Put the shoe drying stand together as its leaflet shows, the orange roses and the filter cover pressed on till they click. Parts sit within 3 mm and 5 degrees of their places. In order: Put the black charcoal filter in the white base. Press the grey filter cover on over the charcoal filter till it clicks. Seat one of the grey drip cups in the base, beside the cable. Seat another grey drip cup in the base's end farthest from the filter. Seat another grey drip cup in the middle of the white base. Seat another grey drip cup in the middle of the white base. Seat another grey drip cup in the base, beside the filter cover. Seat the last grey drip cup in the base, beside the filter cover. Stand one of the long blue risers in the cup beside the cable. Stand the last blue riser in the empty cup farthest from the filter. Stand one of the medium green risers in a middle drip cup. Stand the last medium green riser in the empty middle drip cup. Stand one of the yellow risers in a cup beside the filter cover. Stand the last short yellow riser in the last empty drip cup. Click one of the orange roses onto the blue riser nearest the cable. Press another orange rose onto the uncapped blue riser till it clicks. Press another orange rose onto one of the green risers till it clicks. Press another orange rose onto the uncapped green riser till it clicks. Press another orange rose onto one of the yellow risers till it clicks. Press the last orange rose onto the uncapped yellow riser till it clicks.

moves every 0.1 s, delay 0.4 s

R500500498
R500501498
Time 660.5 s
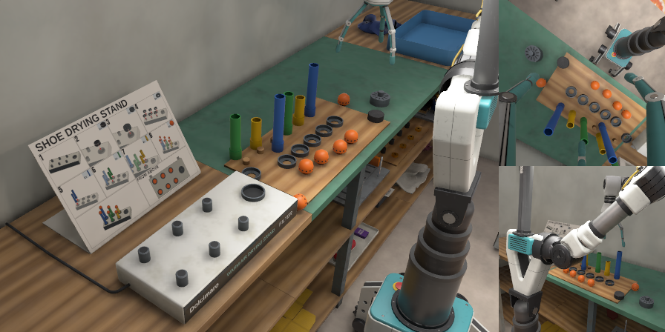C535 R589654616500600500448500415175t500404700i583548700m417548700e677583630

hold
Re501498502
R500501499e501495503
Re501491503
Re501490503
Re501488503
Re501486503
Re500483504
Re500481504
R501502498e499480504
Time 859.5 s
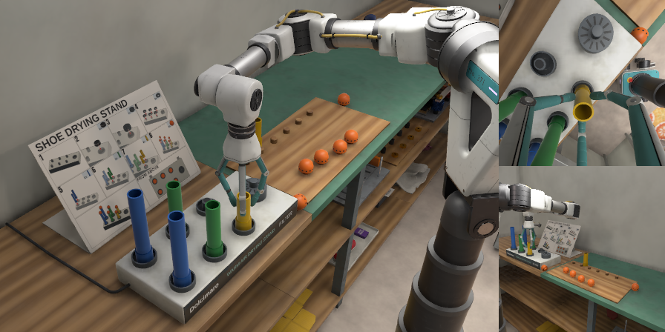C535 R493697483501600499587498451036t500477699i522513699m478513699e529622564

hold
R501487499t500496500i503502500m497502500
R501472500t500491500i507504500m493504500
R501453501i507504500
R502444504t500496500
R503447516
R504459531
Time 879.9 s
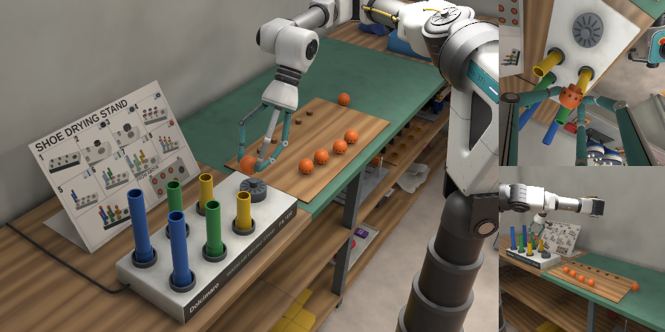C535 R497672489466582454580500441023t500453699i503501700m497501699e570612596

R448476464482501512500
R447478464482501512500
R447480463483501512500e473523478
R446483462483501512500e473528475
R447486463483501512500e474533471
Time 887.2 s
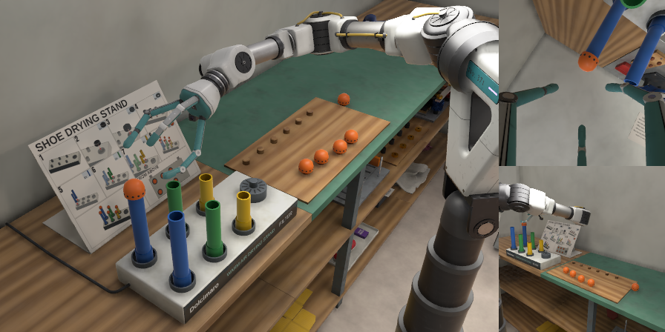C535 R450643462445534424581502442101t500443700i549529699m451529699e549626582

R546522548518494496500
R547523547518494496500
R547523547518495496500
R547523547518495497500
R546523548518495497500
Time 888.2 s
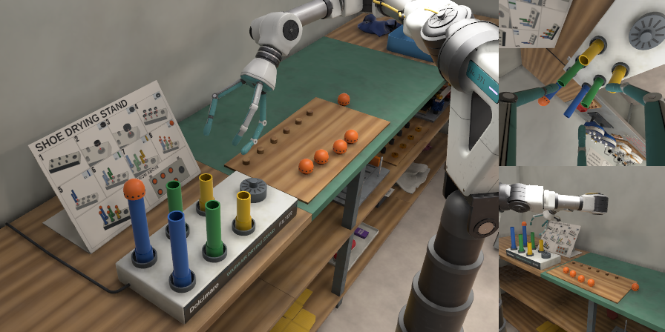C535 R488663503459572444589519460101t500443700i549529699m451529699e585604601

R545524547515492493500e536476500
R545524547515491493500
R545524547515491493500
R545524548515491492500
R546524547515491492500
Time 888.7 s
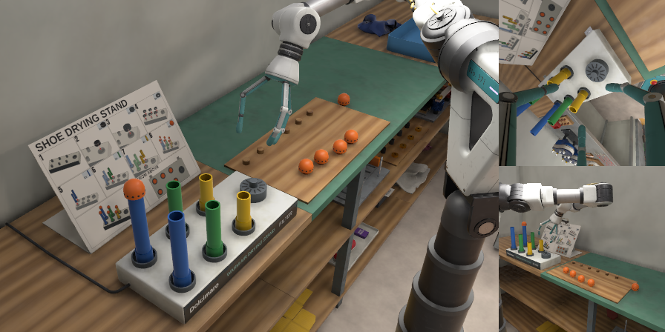C535 R508674524471586458594519473101t500443700i549529699m451529699e601592602

R546524547515491493500
R546524547516491493500
R545525547516491493500
R545525547515492493500e517483493
R544528546515492493500
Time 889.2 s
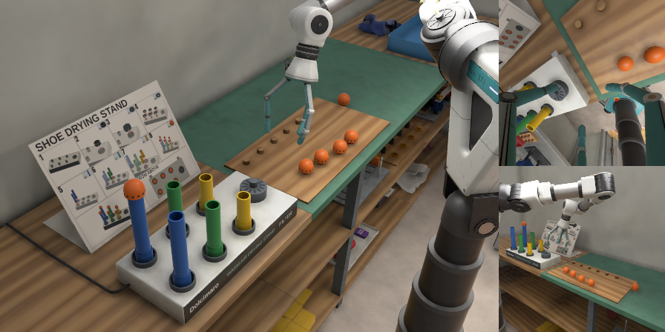C535 R528684544485595474599513489101t500443700i549529699m451529699e613583601

R540535541513493493500
R533542534512494494500
R522544522508496496500
R512539511
R506526504
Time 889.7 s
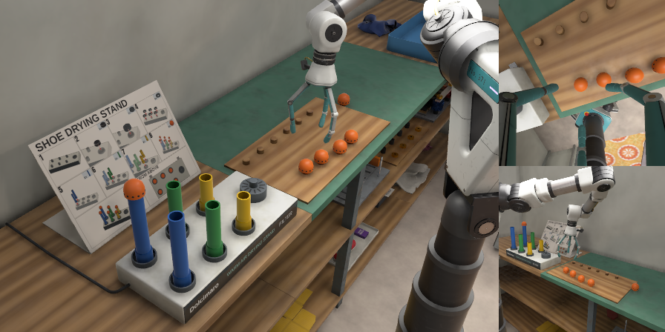C535 R547695564496600493600504502101t500443700i549529699m451529699e619575598

R502513500
hold
hold
hold
hold
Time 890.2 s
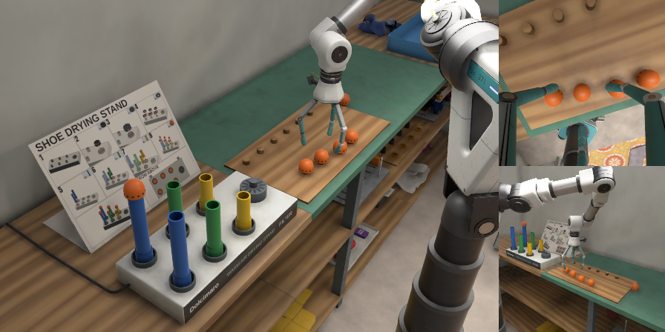C535 R553709571500600499600500506101t500443700i549529699m451529699e614578599

hold
R499501499
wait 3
R500501498
hold
hold
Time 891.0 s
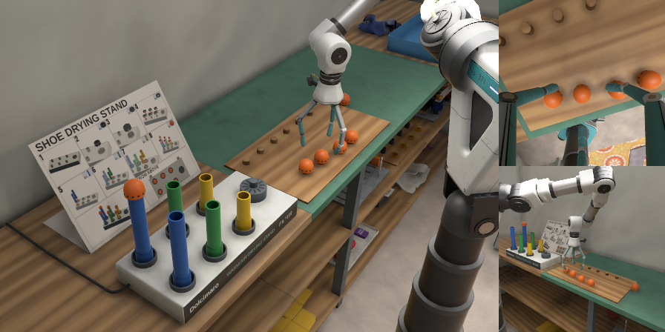C535 R552709571500600499600500506101t500443700i549529699m451529699e613578600

R501509499t500505500i495497500m505497500
R501517498501499500500
R501525498t500505500m505497500
R501528498t500505500i495497500m505497500
R501526499t500505500
R501522499t500505500i496497500m504497500
R501514499t500505500i496497500m504497500
Rt500505500i496498500m504498500
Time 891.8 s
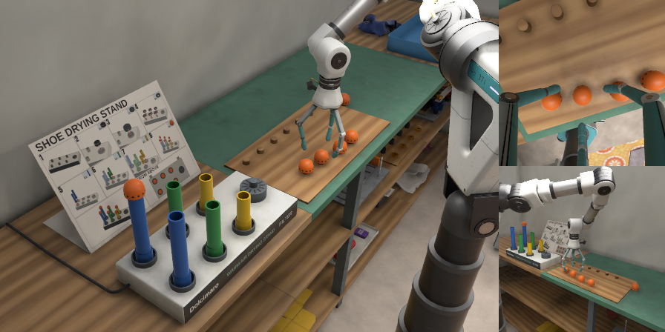C535 R552714571500600500600500507090t500449700i545526699m456526699e610582601

Rt500505500i496498500m504498500
Rt500505500i496498500m504498500
Rt500505500i496498500m504498500
Rt500505500i496498500m504498500
Rt500505500i496498500m504498500
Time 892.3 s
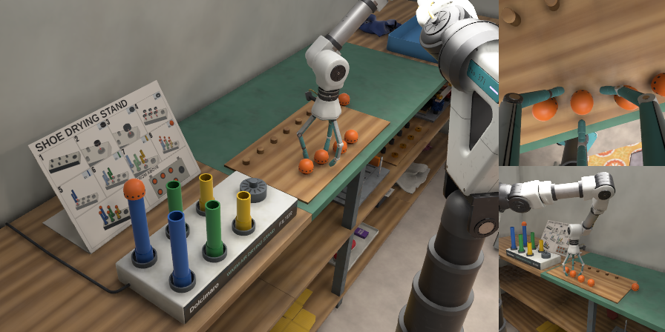C535 R552721571500600500600500507074t500457700i538522699m462522699e607585601

Rt500505500i496498500m504498500
Rt500505500i496498500m504498500
Rt500505500i496498500m504498500
Rt500505500i496497500m504497500
Rt500505500i496497500m504497500
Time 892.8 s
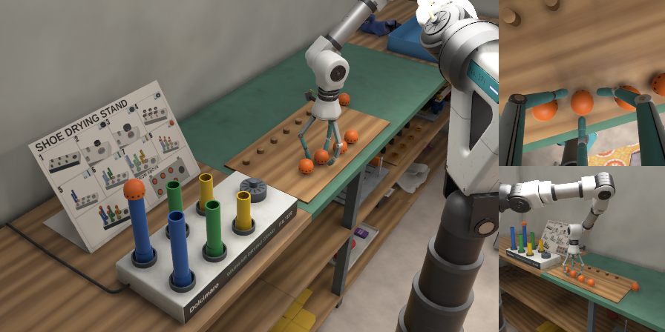C535 R552721571500600500600500507060t500465700i532519699m468519699e606585601

Rt500505500i496497500m504497500
Rt500505500i496498500m504498500
Rt500505500i496498500m504498500
Rt500505500i496498500m504498500
Rt500504499i495497499m505497499
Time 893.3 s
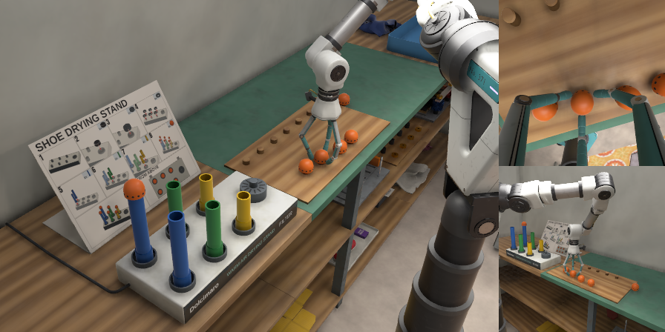C535 R552721571500600500600500507045t500473700i526515699m474515699e606585601

Rt500511496i486492495m514492495
Rt500518494i477487492m523487492
Rt500519494i475486491m525486491
hold
Rt500517494
hold
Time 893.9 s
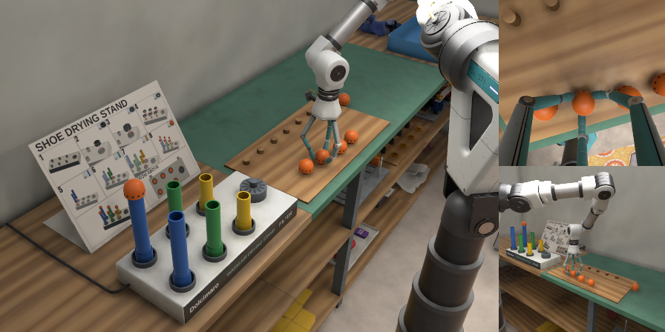C535 R552721571500600500600500507036t500479699i523513699m478513699e607585601

hold
R501487498
R499473497e516488497
R489460492500501500500
R478457486500502499500
R462463477500503499500
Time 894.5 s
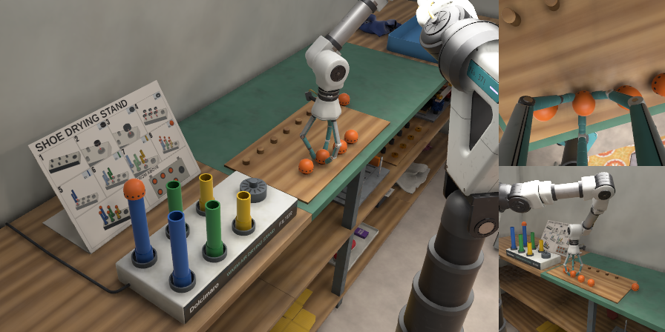C535 R552721571500600500600500507035t500480698i522513699m478513699e607585601

R449469470499504499500
R443475464499504500500
R443477460499505500500
R446477455500505500500
R449476452500505500500
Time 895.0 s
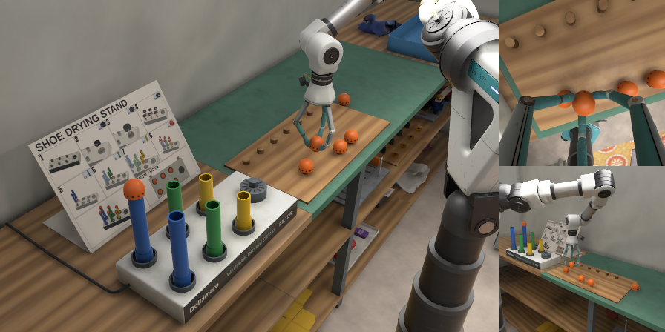C535 R542705565500600500600500504035t500480698i522513699m478513699e607585601

R452476448500504500500
R454476447500504500500
R456476445500504500500t500515496i474486491m525486491
R457476444500505500500
R459476443500505500500e438531469
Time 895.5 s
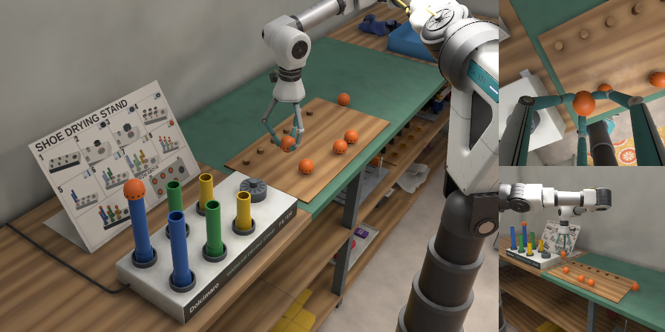C535 R519695548501600499600499497035t500480698i522513699m478513699e587603601

R460475442500505500500e438523465
R461475442500504500500
R462475442500504500500
R463476441500504500500
R463476441500504500500
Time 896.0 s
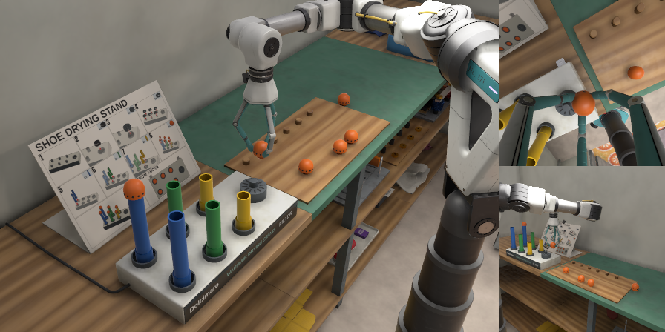C535 R501686526501600498600498491035t500480699i522513699m478513699e560619591

R464476440500504500500e450495451
R464476440500505500500e453486450
R466475439500505500500e457477451
R467475439500505501500e461474450
R469475438499504501500e464476446
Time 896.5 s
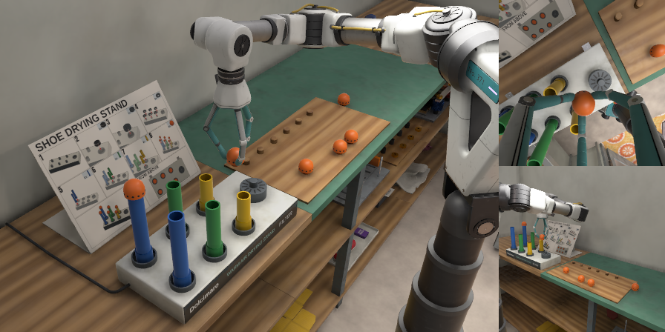C535 R484676502502600498599497485035t500480699i522513699m478513699e536623572

R471476437499504501500t500516495i475487490m526487490e468474445
R473476435499504500500e471471442
R476477434500505501500
R481476432500505501500
R487478432499505501500
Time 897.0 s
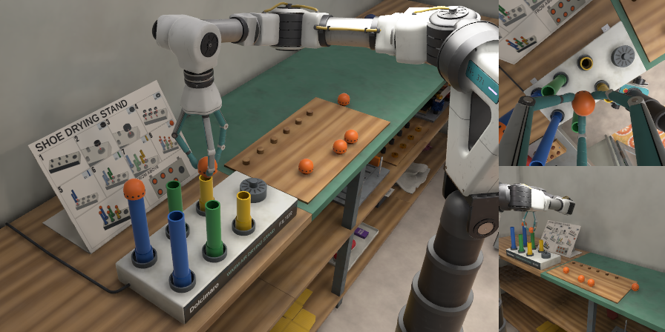C535 R469665478503600497598497479035t500480699i522513699m478513699e519613549

R491481435499504501500
R494487442499504501500
R496499458
R498510473
R500513488
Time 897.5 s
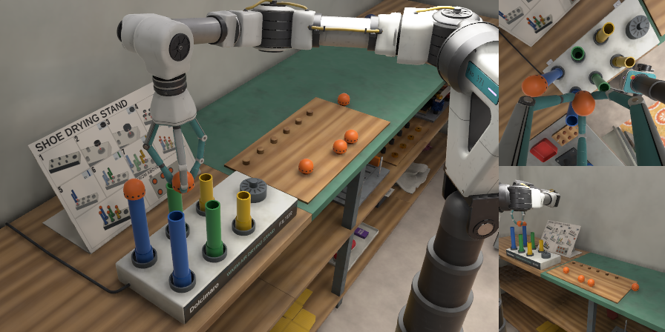C535 R461656451503600497596496472035t500480699i522513699m478513699e509604524

hold
hold
hold
hold
Ri474487491m526488491
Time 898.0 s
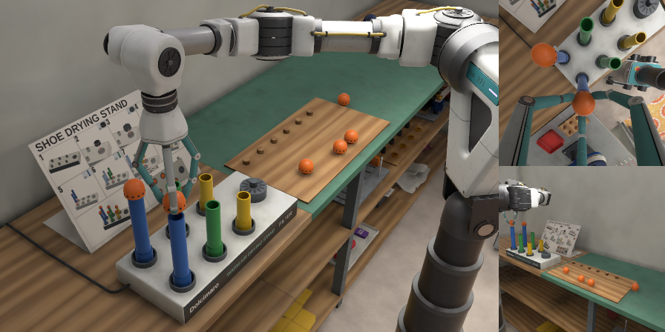C535 R459658439502600496595497470035t500480699i522513699m478513699e508604513

R501500499
R501501499500500499500t500525491i463481484m538481484
R501502498501500497500t500531488i456477479m544477478
R501504498i456476478m545477478
R502506498i455476478
R502507499
R502508499
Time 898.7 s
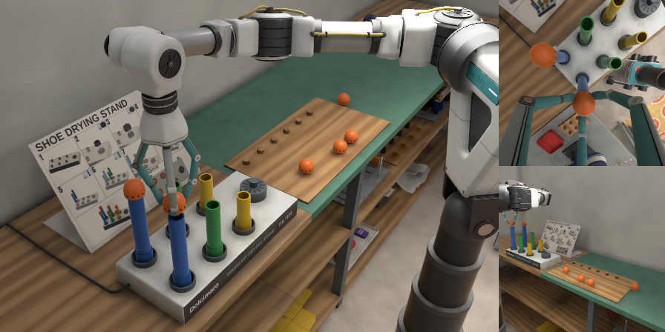C535 R459658440503600496595496470034t500481698i522513699m478513699e508604513

R501508499
R501508499
R502507499
R502507499
R502507499
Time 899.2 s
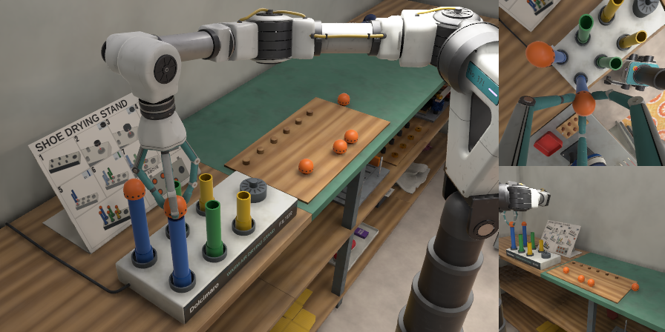C535 R459661439505600497595494470034t500481698i522513699m478514699e508605512

R501508499
R501508499
R501510499500500499500t500529489i455477478m546476477
R501512499
R501514499
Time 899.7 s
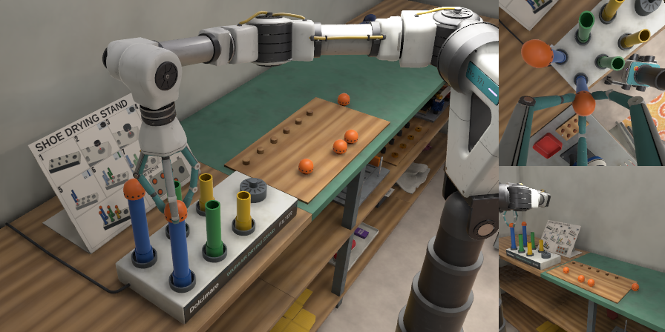C535 R459663439505600497595495470034t500481698i522513699m478514699e508606512

R502515499m545477478
R502517499t500532487i458474479m542474479
R501501499
hold
hold
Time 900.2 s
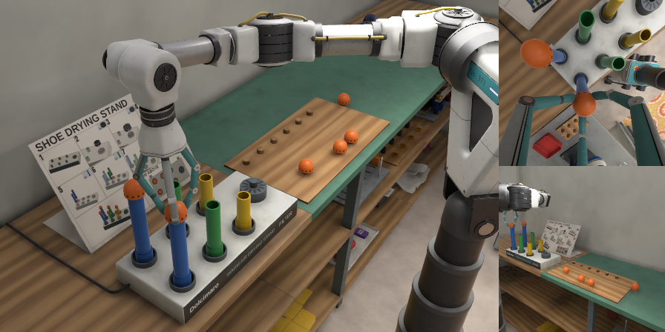C535 R459664439505600496595494470034t500481697i522514698m478514699e508607512

hold
hold
hold
Rt500518494i475485491m525485491
Rt500502500i498499500m502499500
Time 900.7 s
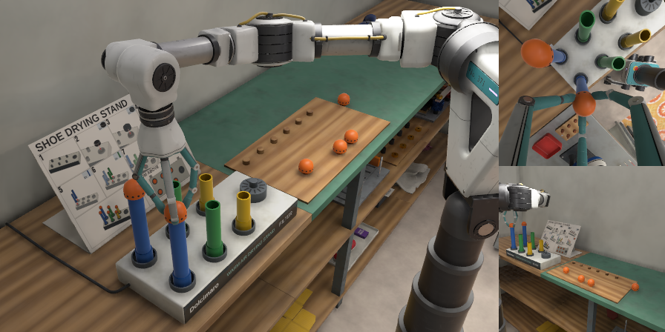C535 R459663439506600497595494470034t500481697i522513698m478513699e508606512

Rt500499500i501500500m499500500
Rt500499500i501500500m499500500
Rt500498500i501500500m499500500
Rt500498500i501501500m498501500
Rt500489501i507504500m493504500
Rt500487501i508504500m493504500
Rt500490501i505502500m496502500
Ri500500501
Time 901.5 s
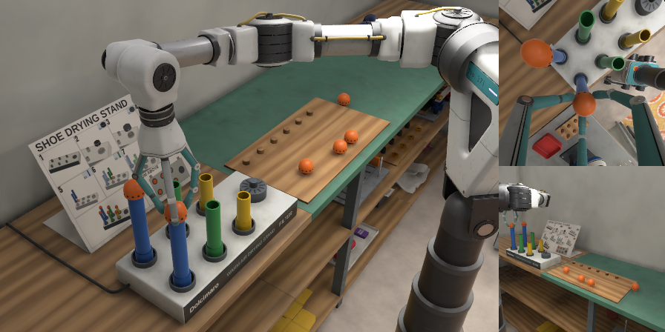C535 R459664439506600497595494470040t500478698i525515699m476515699e508607512

Rt500499501
hold
hold
hold
hold
hold
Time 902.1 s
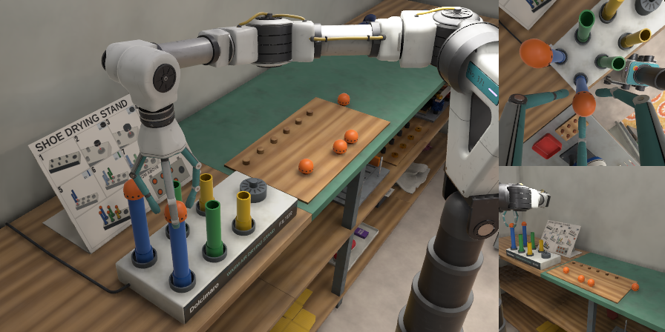C535 R459664439506600497595494470058t500465700i530518700m469518699e508607512

R503501500
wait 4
R502487499t500495500i505502500m496502500
R502473499t500492500i507504500m493503500
R502456500
R505449504
R511456513m499501500
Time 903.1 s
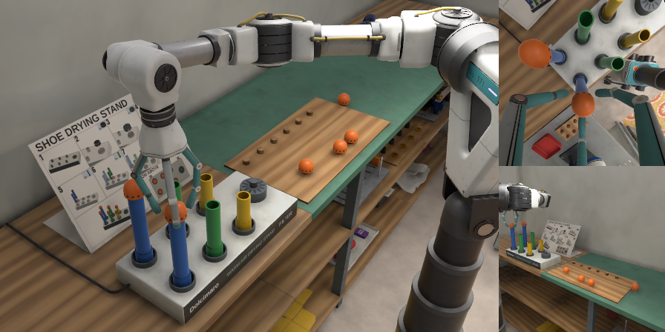C535 R459664440506600497595494470058t500465700i530518700m469518699e508607512

R517470524501500501500
R525493537
R531509547
R536521553
R537525554e518495570
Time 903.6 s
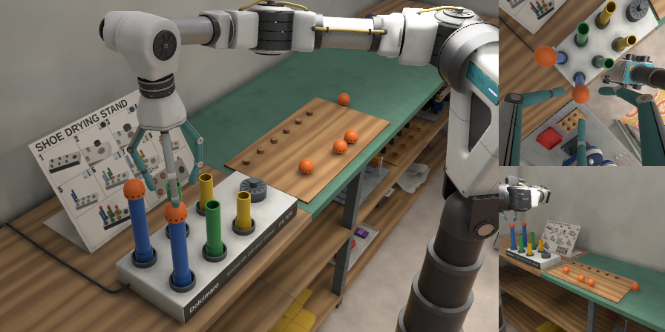C535 R461647442505600496595494470073t500457700i537522700m463521699e508598515

R538526554501500500500e523494569
R538526554501500500500
R538526553
R537526553
R537526554501499500500
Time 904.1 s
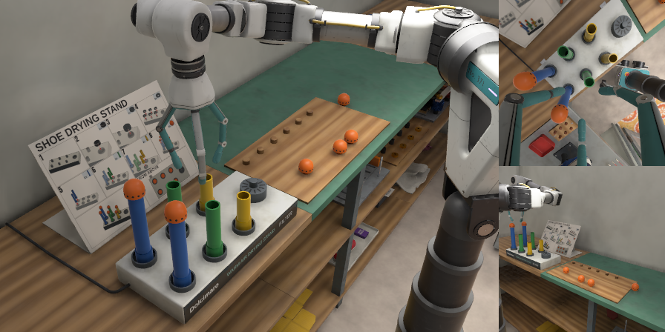C535 R474652461504600497595496470073t500457700i537522700m463522699e514600541

R538526554
R538526554
R537526554
R536526553501500500500
R537526554
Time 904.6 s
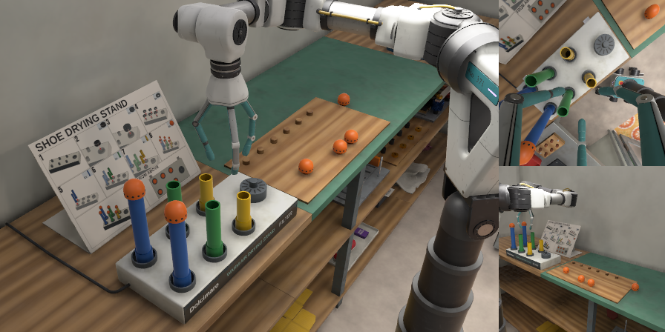C535 R489662483503600498595497470073t500457700i537522700m463522699e528605565

R537526553
R537526553
R537526553501500500500
R537526554501500501500
R537525554
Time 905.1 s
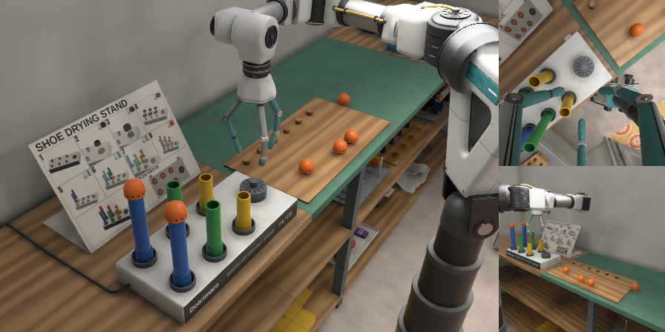C535 R504673506502600498596498471073t500457700i537522700m463522699e549608585

R537525554
R537525554
R537526553501499501500
R537527553
R536529552
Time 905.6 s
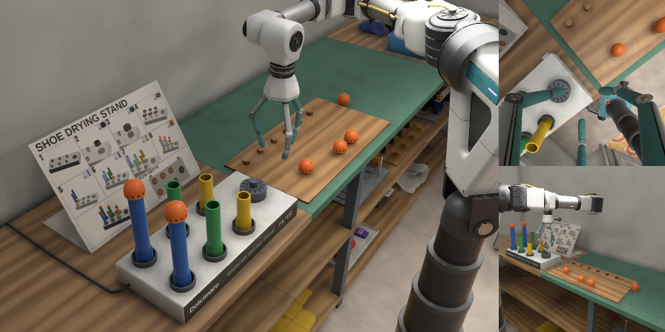C535 R519683528501600499596499471073t500457700i537522700m463522699e576606599

R532535546
R526542537
R517543524
R509538512
R504525504
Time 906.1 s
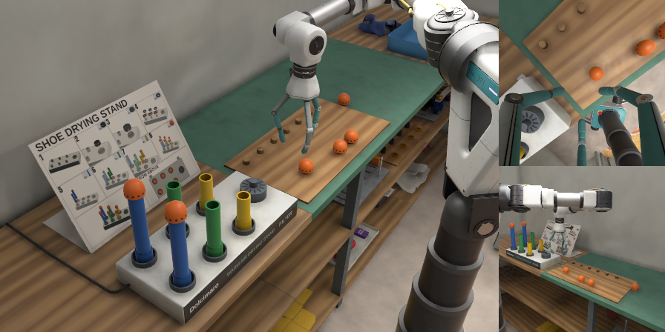C535 R534694550500600500596500472073t500457700i537522700m463522699e603598603

hold
hold
hold
hold
hold
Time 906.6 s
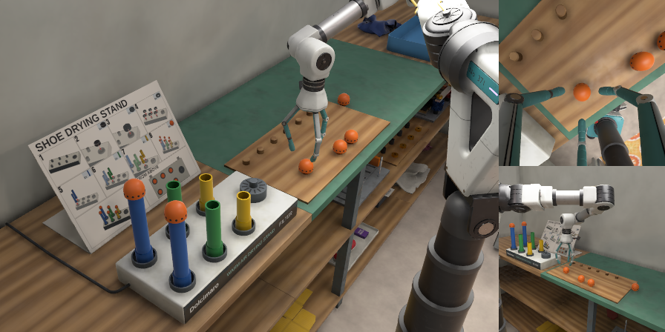C535 R540709558500600500596500472073t500457700i537522700m463522699e605597603

hold
R500500498
hold
hold
R500500499
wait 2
R501508499t500505500i496497500m504498500
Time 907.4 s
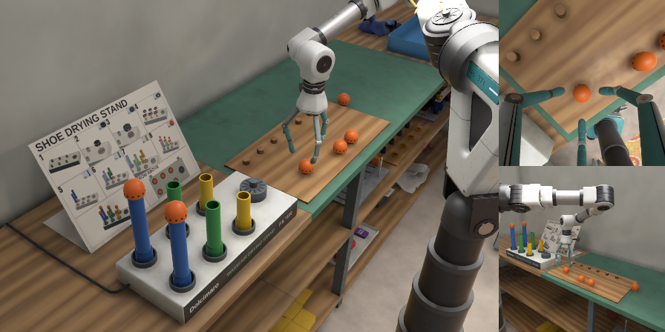C535 R540709558500600500596500472073t500457700i537522700m463522699e605597603

R501517500
R501525500t500505500i495497500m504498500
R501529500t500505500i495497500m504497500
R501527500t500505500i495497500m504497500
R501522499500500501500t500505500i495497500m504497500
R501513499t500506500i495497500m504498500
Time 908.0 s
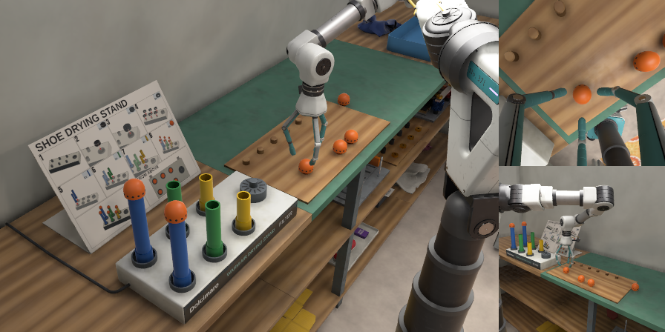C535 R539713558500600500596500472064t500462700i533519700m466520699e603598603

Rt500506500i495497500m504498500
Rt500506500i495497500m504498500
R501501499t500506500i495497500m504498500
Rt500506500i495497500m504498500
Rt500506500i495497500m504498500
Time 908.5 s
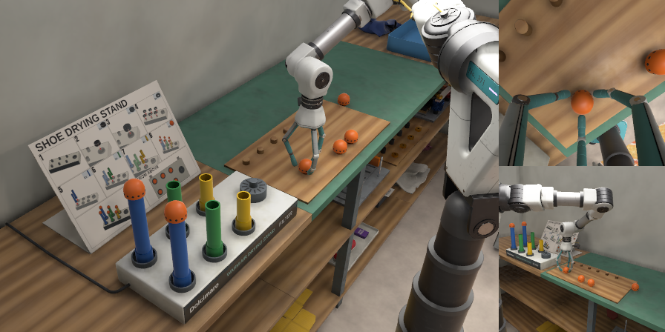C535 R539721558500600500596500472047t500471700i525514700m472516699e599600603

Rt500502499i497498499m502499500
Rt500509497i488493496m511494497
Rt500516494i479488492m520488493
Rt500520493i474485489m525485490
Rt500519494i475485490m525485491
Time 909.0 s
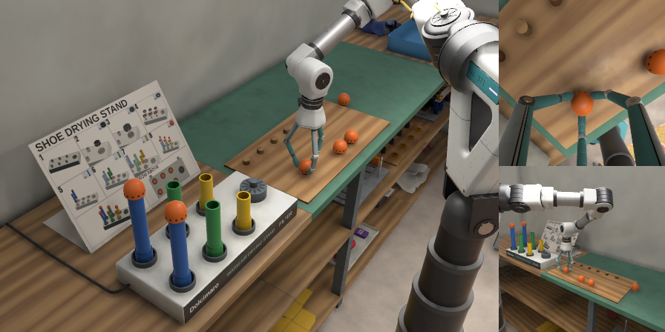C535 R539721558500600500596500472038t500476700i521512700m476514700e599600603

hold
hold
R501487499t500512497i483489494m518490494
R500473498
R495457494e516493500
R489450487e510497500
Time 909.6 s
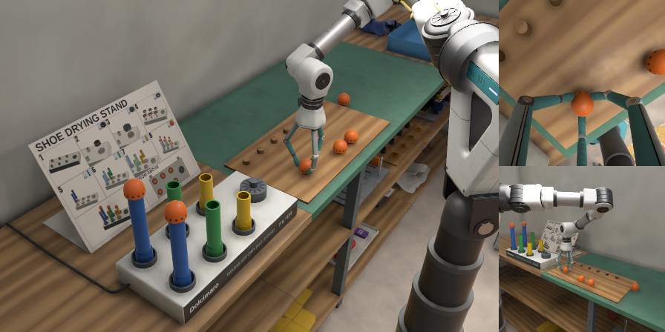C535 R539721558500600500596500472035t500478699i520512699m477514699e599600603

R477452476e492505500
R467458466499500499500
R459465459
R455470456
R454473454499501499500
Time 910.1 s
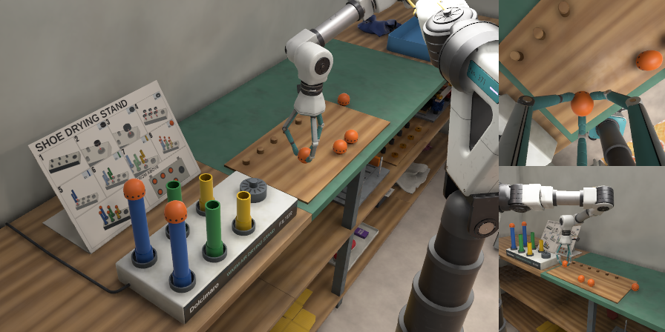C535 R536706555499600500596501471035t500478699i520512699m477514699e603599603

R454474453
R453474453
R454473454
R453473454499500500500
R454473454e443504470
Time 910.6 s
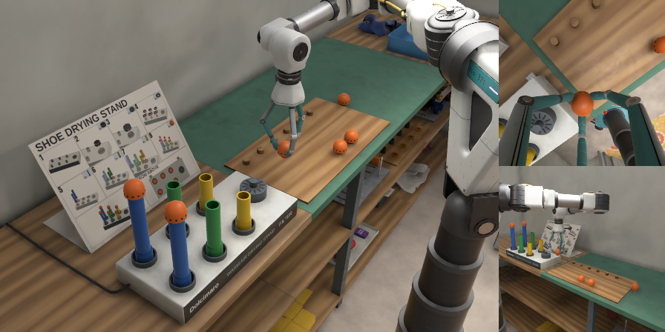C535 R518693539501600498596499471035t500478699i520512699m477514699e580606600

R454473453499501500500e444499467
R454473453i482491494m518489494
R454474454499501500500
R454473454
R454474454499500500500
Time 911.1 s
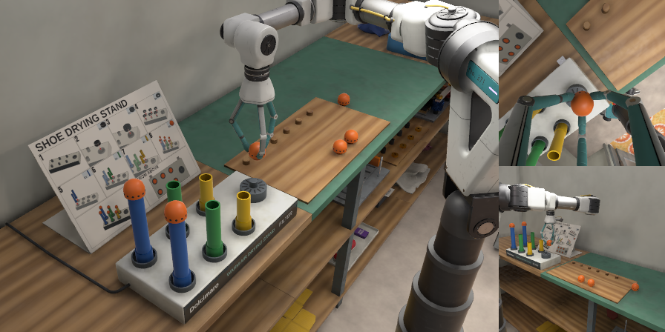C535 R498682520502600497596498470035t500478699i520512699m477514699e554609589

R454473454499500500500
R454474454
R454474454499501500500
R455475454
R456477455
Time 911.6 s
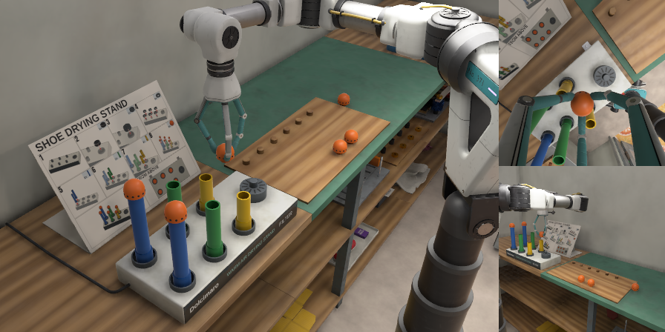C535 R478671502503600496595496470035t500478699i520512699m476514699e533608572

R462490461i481489493m520489493
R469505468t500512497i483489494m519490494
R481520480t500514496i480488493m521488493
R490526489t500512497i482490494m518490494
R497521496
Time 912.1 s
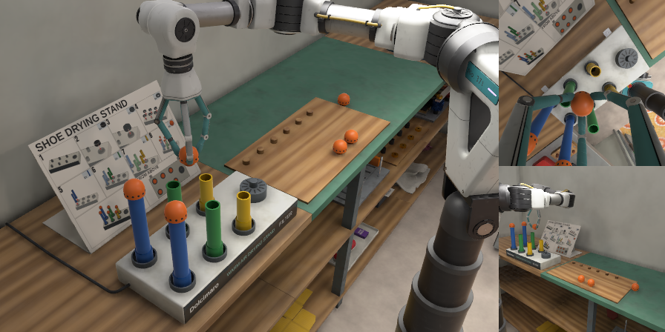C535 R458661484504600495595495469035t500478699i520512699m476514699e518603550

R501512498499500500500
hold
R502501499
hold
hold
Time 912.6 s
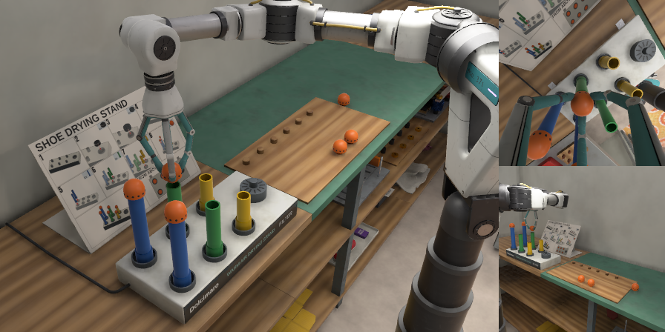C535 R453669479503600495595495469035t500478699i520512699m477514699e515606544

R501500499
Rt500515496i479488492m522488492
R502501499501500501500t500522492i470483487m531482487
R502503498t500523492i469482486m532482487
R502505498t500523492i468482486
R502506499m532481487
R502507499
R502508499
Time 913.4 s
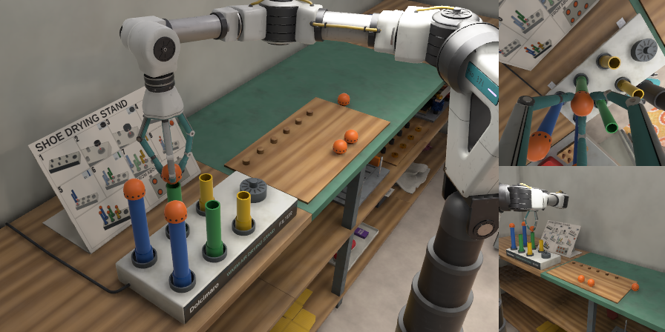C535 R453669479503600494595495469035t500478699i520512699m477514699e515607544

R502508499
R501508499
R501507499
R501507499
R501507499
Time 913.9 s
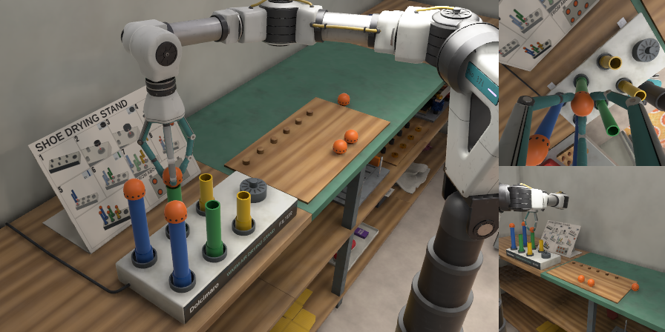C535 R453672479503600495595496469034t500479698i520512699m477514699e516608544

R501507499
R502509499t500524492i466481485m534480485
R502511499t500527490i462479482m539477482
R501513499t500531489i458476479m543475479
R501514499t500532488i456475478m544474478
